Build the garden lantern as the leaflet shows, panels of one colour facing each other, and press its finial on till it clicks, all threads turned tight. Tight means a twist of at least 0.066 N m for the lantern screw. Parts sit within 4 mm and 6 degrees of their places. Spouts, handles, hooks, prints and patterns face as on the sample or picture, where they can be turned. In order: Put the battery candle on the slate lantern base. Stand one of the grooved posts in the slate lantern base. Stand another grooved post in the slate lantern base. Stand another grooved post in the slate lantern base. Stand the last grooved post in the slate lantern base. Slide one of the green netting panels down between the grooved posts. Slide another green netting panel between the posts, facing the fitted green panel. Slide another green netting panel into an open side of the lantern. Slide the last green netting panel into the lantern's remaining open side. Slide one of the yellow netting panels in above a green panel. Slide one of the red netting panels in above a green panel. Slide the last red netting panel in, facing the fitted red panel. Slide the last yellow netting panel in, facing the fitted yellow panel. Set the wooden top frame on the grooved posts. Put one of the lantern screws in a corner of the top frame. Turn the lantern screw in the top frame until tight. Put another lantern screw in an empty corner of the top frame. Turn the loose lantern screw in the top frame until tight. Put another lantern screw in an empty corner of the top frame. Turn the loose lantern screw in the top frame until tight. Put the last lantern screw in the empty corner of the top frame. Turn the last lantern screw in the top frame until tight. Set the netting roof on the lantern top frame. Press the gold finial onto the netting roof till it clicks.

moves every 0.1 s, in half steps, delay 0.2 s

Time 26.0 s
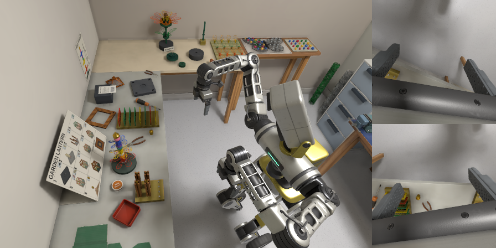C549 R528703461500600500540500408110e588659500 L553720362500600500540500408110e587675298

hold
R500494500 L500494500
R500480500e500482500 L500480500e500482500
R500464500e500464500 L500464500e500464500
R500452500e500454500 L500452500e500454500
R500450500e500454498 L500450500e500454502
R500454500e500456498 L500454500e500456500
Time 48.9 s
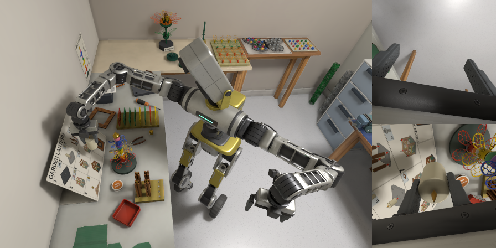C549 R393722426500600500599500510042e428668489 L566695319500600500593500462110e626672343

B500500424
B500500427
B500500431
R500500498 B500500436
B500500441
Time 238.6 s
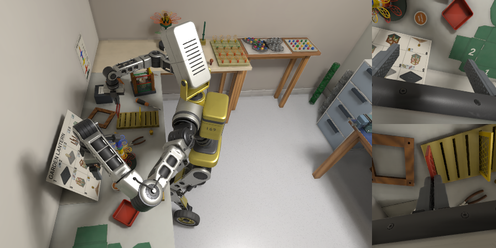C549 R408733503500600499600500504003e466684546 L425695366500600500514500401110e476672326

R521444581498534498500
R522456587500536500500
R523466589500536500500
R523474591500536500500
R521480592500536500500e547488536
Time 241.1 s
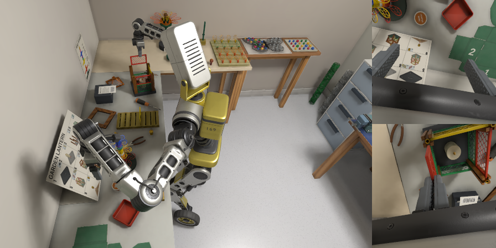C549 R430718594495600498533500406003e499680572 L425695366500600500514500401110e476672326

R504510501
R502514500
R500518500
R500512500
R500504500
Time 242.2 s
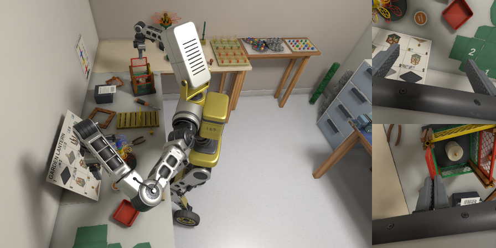C549 R430726595495600498533500406003e500683572 L425695366500600500514500401110e476672326

R500548500
R500540500
R500530500
R500522500
R500512500
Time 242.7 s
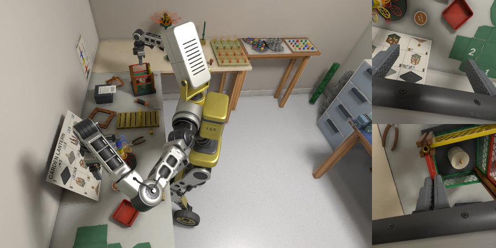C549 R429737594497600499534500406003e500687572 L425695366500600500514500401110e476672326

hold
hold
R500502500500500500500
hold
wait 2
R500500500
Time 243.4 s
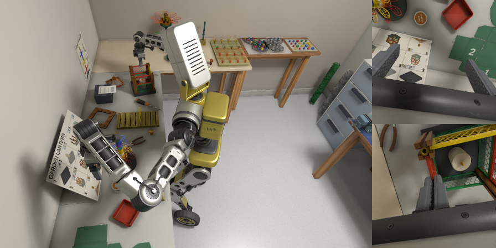C549 R429739594496600499534500406003e500688572 L425695366500600500514500401110e476672326

hold
hold
hold
R500500500500500500524
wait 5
R500482500
R501464496500498498500
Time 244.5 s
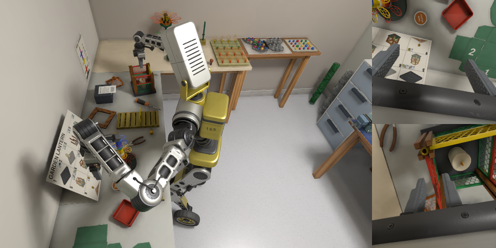C549 R429739594496600499534500406027e500688572 L425695366500600500514500401110e476672326

R502452473500488498500
R504452446500476500500
R505466425500470500500
R507486416500466498500
R508500412500464498500
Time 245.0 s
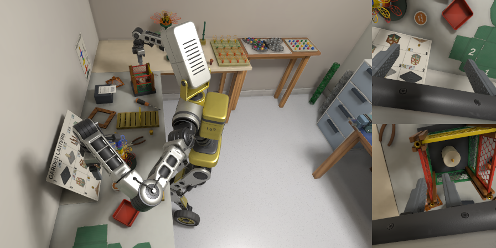C549 R430728586497600499545500411027e502685573 L425695366500600500514500401110e476672326

R508504412500464498500
R508508412500464498500e504498499
R507512412500462500500
R507514412500464500500
R507516412500464498500
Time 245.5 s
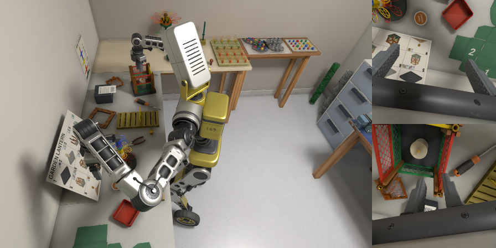C549 R432729563499600499572500430027e504685574 L425695366500600500514500401110e476672326

R507516412498464498500
R508518412498464500500
R508520412500464500500
R509522414502464498500
R507524414500464498500e461500484
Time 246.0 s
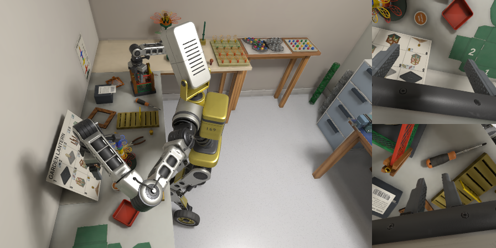C549 R435733539499600498591500459027e498688572 L425695366500600500514500401110e476672326

R507526414500464500500e461502480
R507528412500464500500
R507534412500464500500
R508544418500466500500
R508552426500468500500
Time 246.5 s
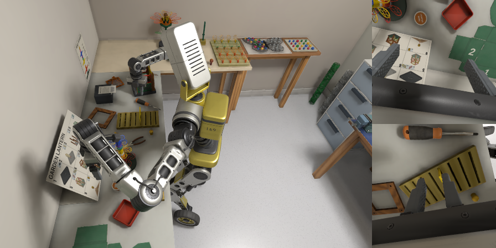C549 R437742513500600500600500495027e486690565 L425695366500600500514500401110e476672326

R504552448500478500500
R502544471500488500500
R502526489
hold
R500502500
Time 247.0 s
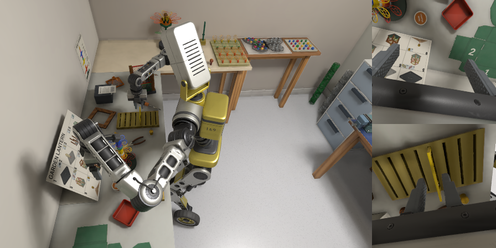C549 R438753500501600500599499513027e479696560 L425695366500600500514500401110e476672326

hold
R500502500
R500514500
R500528500
R500536500
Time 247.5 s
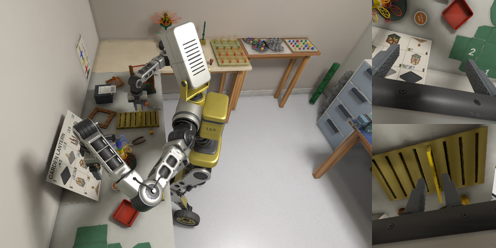C549 R438755500501600500599499513027e479697560 L425695366500600500514500401110e476672326

R500534500
R500522500
hold
hold
hold
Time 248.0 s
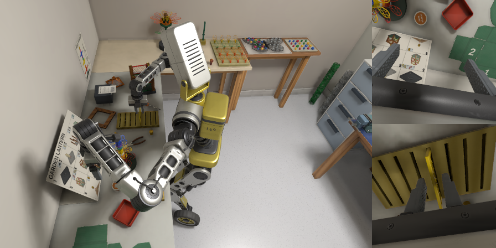C549 R438761500501600500599499513027e480700559 L425695366500600500514500401110e476672326

R500500500500500500472
hold
hold
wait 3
R500480500
R500462500
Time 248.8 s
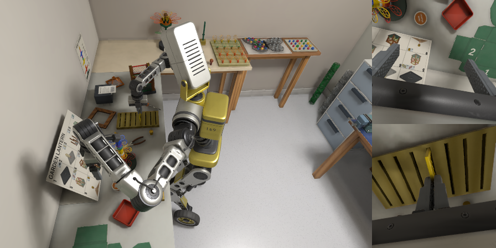C549 R438761500501600500599499513003e480700559 L425695366500600500514500401110e476672326

R500450500e499472504
R498444502e499466504
R496428511
R495412522500498500500
R489408540498496500500
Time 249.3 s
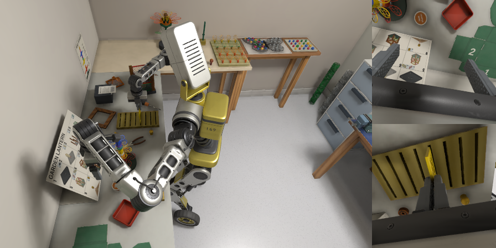C549 R438750501500600500599500513003e480692560 L425695366500600500514500401110e476672326

R484412557498496500500
R479422570498494498500
R478434581500494498500
R475446590500494500500
R473456597498492500500
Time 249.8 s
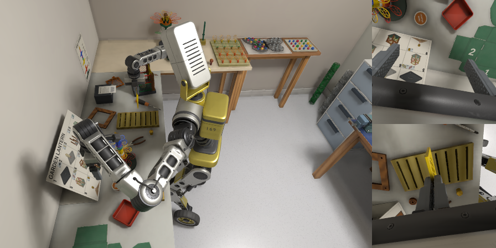C549 R433725517501600498598499517003e486684565 L425695366500600500514500401110e476672326

R471464599498492500500
R472470601500492500500e518484508
R472476601500492500500
R470478603500492500500
R470482603500492500500
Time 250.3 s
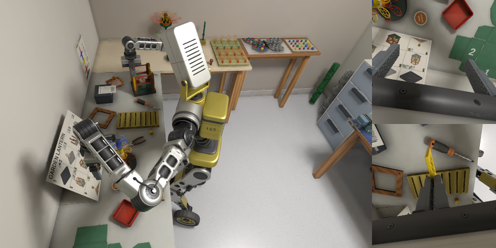C549 R427716541501600497597500524003e491680568 L425695366500600500514500401110e476672326

R470488603498492500500
R470500601498492502500
R471512595500492502500
R479528568502494500500
R487536540502496500500
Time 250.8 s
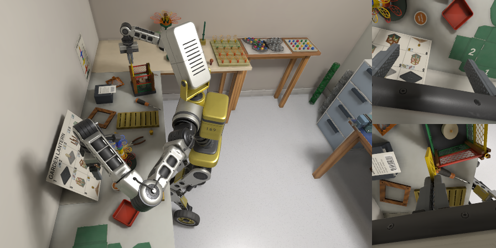C549 R419713569501600494595500531003e486679565 L425695366500600500514500401110e476672326

R493526516
hold
hold
R500500500
hold
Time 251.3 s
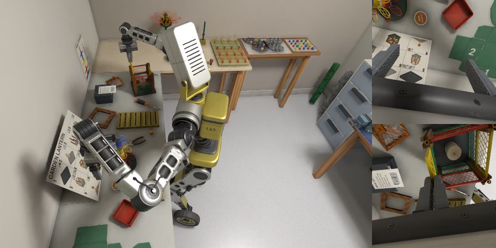C549 R416718577502600495594500533003e484680563 L425695366500600500514500401110e476672326

R498502500
R496504499
R495508497
R498510498
R501510504
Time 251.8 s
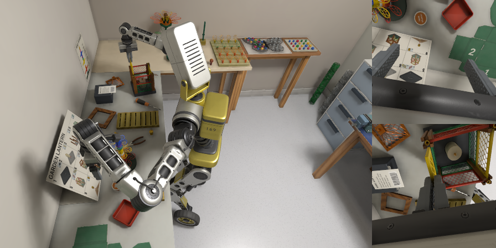C549 R416719577502600495594500533003e483680563 L425695366500600500514500401110e476672326

R499510506
R499514504
R498518502
R500512502
hold
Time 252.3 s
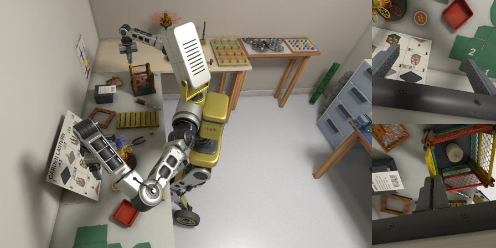C549 R416722578502600495594500533003e483682563 L425695366500600500514500401110e476672326

hold
R501516496505500503500e515500511
R503532493509498504500
R503544493507500503500
R502550498504500501500
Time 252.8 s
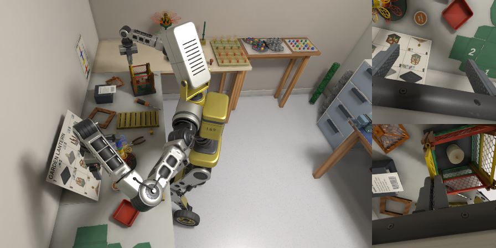C549 R416725577501600497594500533003e486683565 L425695366500600500514500401110e476672326

R502548500
R502540500500500500500
R500530500
R500524500
R500512500
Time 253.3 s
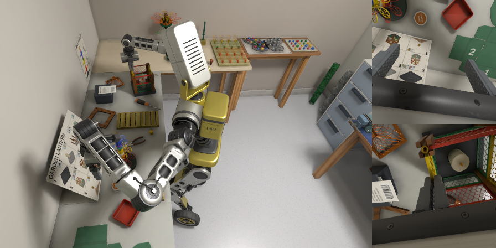C549 R416737577500600500594500534003e488688566 L425695366500600500514500401110e476672326

hold
hold
R500502502500500500524
hold
hold
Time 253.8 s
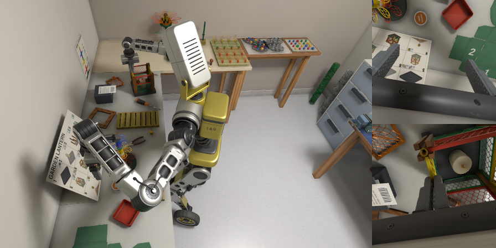C549 R416740577500600500594500534015e488689566 L425695366500600500514500401110e476672326

hold
hold
hold
R500478498500500500516
R499456494500502500500
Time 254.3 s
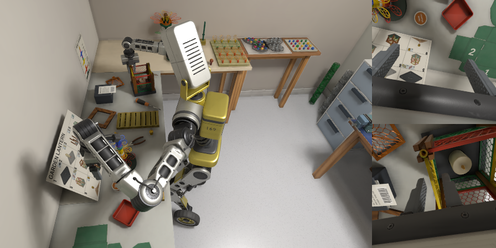C549 R416740577500600500594500534030e488689566 L425695366500600500514500401110e476672326

R491448469500512500500
R483454444500524500500
R477470425500532500500
R474488416500536500500e476492483
R474504414500536498500e468496479
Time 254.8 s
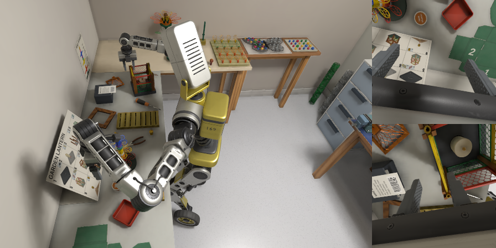C549 R413729566499600500598501518043e485685565 L425695366500600500514500401110e476672326

R472514414500536500500e468504477
R474532416500536500500e470512476
R478550423500534500500
R482570440500526500500
R487582460500518500500
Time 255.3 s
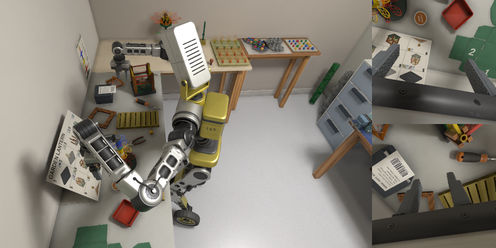C549 R406737542500600501599500483043e477687558 L425695366500600500514500401110e476672326

R493576479498510500500
R498556492
R500528498
R500508500500500500500
hold
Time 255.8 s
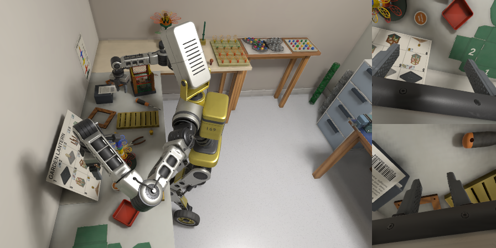C549 R405752538500600500597500477043e475695556 L425695366500600500514500401110e476672326

hold
B500500505
B500500519
R500500498 B500500537
L502500498 B500500549
R499500496 L502500498 B500500550
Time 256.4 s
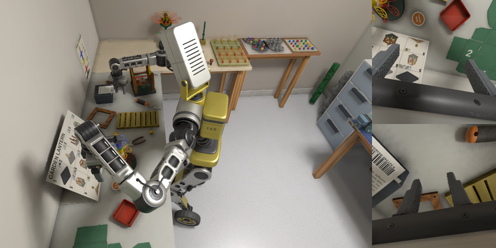C549 R400752531500600500598500482043e469695553 L430695360500600500519500402110e483672323

B500500540
R498500502 B500500521
R499500504
R501500504 L498500502
hold
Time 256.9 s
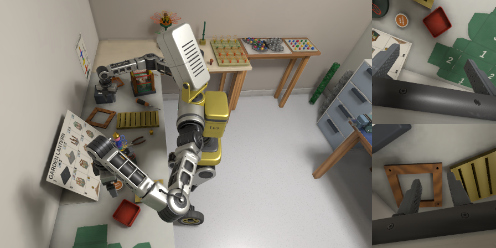C549 R390752515500600500600500494043e456695545 L441695349499600500530501405110e498672319

hold
hold
hold
R499508488500504500500
R496518472500510500500
R494530454500516500500
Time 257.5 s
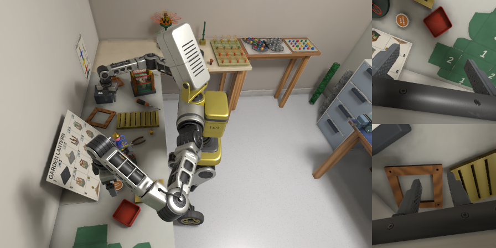C549 R391753514500600500600500491043e457695545 L440695349500600500530500405110e497672319

R494538446500518500500
R494548448500518500500
R494554456500516500500
R498550474
R499538488500504500500
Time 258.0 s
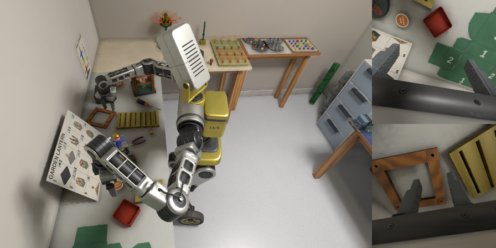C549 R389763502500600500597500477043e452701536 L440695349500600500530500405110e497672319

R500522498
R500508498
hold
hold
R500512502
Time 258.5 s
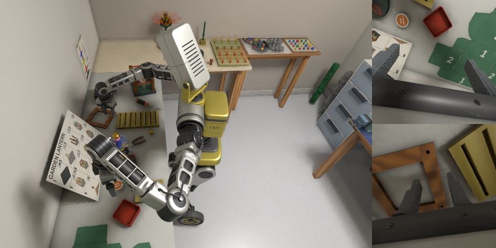C549 R389769500500600500597500475043e452704534 L440695349500600500530500405110e497672319

R500528502
R500536502
R500532500
R500520500
hold
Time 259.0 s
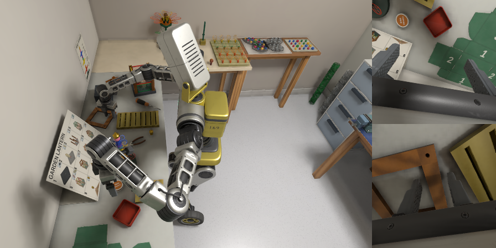C549 R389776501500600500597500475043e452707533 L440695349500600500530500405110e497672319

hold
hold
R500500500500500500471
hold
hold
hold
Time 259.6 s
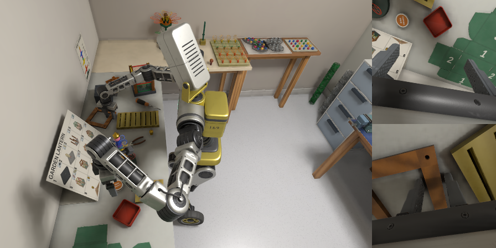C549 R389776501500600500597500475024e452707533 L440695349500600500530500405110e497672319

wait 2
R500478502
R500452502500502500500e499470515
R501422506500506500500
R505406511500512500500
R509400521500522500500
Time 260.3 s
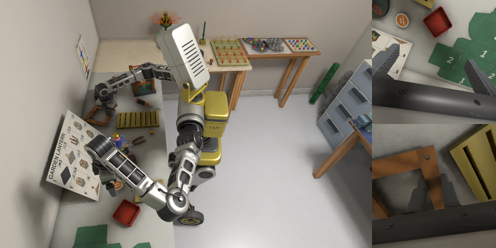C549 R389767501500600500596500473024e452702536 L440695349500600500530500405110e497672319

R513406528500530500500
R514420534500534500500
R516436535500538500500
R516450535500538500500
R514458536500538500500
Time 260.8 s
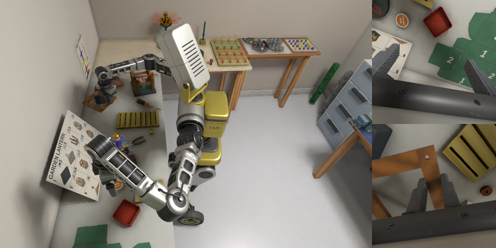C549 R393743509500600500585500448024e456693544 L440695349500600500530500405110e497672319

R514466534500538500500e518478525
R516472533500538500500e518484523
R514476536500538500500e520488524
R514480536500538500500e519490522
R514482536500538500500e519494520
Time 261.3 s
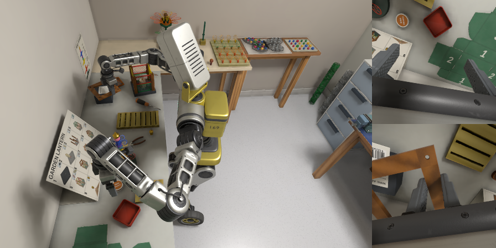C549 R397734518500600500561500421024e461688551 L440695349500600500530500405110e497672319

R516482535500536500500
R516488535500536500500
R516490535500538500500
R514490536500538500500
R514490536500538500500
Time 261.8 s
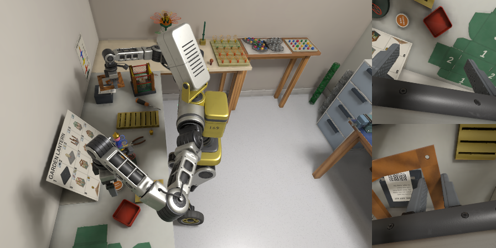C549 R401730528500600500529500404024e466687557 L440695349500600500530500405110e497672319

R516492535500538500500
R516494535500536500500
R516496535502536500500
R514496536502538500500
R514496536500538500500
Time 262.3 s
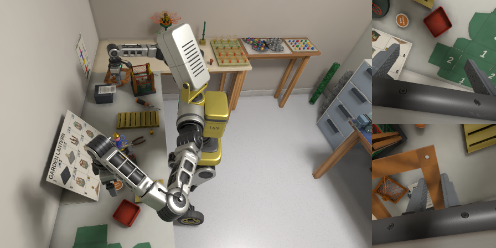C549 R405729538500600500494500400024e472687561 L440695349500600500530500405110e497672319

R514496534500538500500
R516496533500538500500
R516496535500538500500
R516496535500538500500
R514498536500538500500
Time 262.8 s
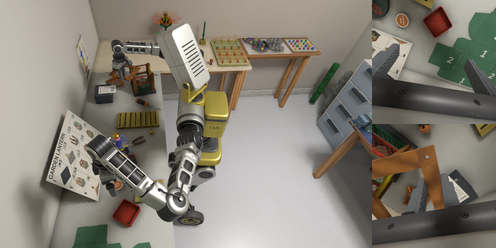C549 R410728548500600500456500410024e478687565 L440695349500600500530500405110e497672319

R514498536502536500500e517494512
R516498535502536500500e521494510
R516498535500538500500e521496510
R516502535500538500500e517500511
R514502536500538500500e518500508
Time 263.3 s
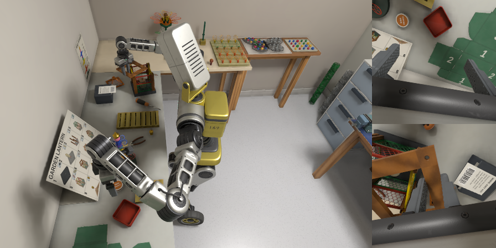C549 R413727557500600500430500429024e483687568 L440695349500600500530500405110e497672319

R514504536500538500500e518500508
R516506535500536500500
R516512533502534500500
R510516526502528500500
R508520517500520498500
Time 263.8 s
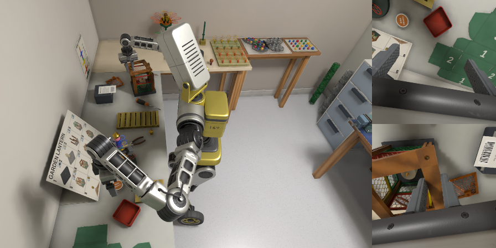C549 R417729566500600500410500457024e489687571 L440695349500600500530500405110e497672319

R504514509500510498500
R501504504500504500500
R500500500
hold
hold
hold
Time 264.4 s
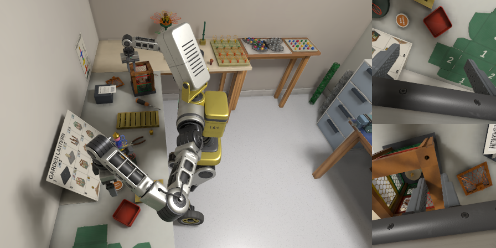C549 R418732569500600500406500467024e490688571 L440695349500600500530500405110e497672319

R502502500502500502500
R502502500504500501500
R502502500504500501500
hold
R502502500504500499500
R502502500504500499500
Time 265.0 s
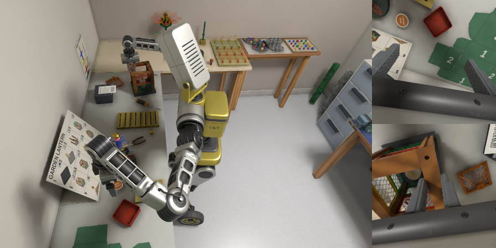C549 R419732569499600503406500467024e491688571 L440695349500600500530500405110e497672319

R502502500504500501500
R502504500
R500508500
R500512500
R500512498
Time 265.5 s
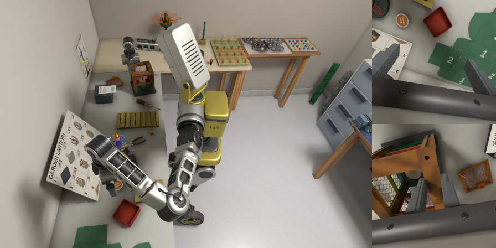C549 R419734569499600505406501467024e491688572 L440695349500600500530500405110e497672319

hold
R500504500
hold
hold
R500500500500500500500
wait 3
R500500500500500500520
hold
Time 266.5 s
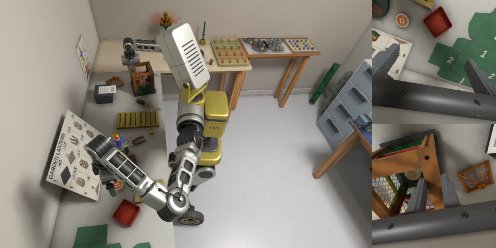C549 R419735569499600506406501467024e491688572 L440695349500600500530500405110e497672319

hold
hold
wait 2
R500482498500498498500
R500466490500496498500
R498468457498484500500
